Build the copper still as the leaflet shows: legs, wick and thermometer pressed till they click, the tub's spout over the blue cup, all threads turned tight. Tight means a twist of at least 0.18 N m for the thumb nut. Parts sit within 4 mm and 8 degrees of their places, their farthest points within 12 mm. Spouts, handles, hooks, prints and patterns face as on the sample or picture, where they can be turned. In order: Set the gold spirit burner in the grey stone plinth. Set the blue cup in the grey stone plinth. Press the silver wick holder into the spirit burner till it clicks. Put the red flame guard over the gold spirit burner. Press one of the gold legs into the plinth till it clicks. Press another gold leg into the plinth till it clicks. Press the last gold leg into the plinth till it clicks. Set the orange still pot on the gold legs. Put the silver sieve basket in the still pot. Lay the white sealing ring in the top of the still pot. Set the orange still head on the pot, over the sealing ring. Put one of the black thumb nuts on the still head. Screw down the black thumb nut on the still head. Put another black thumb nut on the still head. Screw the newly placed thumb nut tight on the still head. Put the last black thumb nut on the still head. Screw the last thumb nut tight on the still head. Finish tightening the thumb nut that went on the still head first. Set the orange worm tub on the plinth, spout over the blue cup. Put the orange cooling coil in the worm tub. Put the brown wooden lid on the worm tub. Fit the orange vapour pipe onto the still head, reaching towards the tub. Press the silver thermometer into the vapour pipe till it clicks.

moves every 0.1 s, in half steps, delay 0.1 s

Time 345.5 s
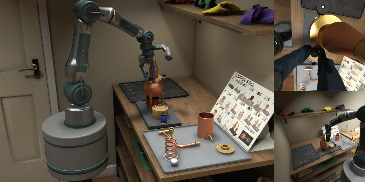C522 R526658689517598501598483509025e443552643

R499498498500500500500
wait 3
R499498498500500500510
R499498498500500500508
hold
hold
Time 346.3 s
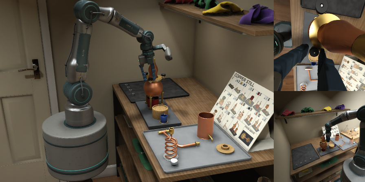C522 R526658689517598501598483509034e443552643

hold
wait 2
R501490497
R504480498501500497500
R504468498
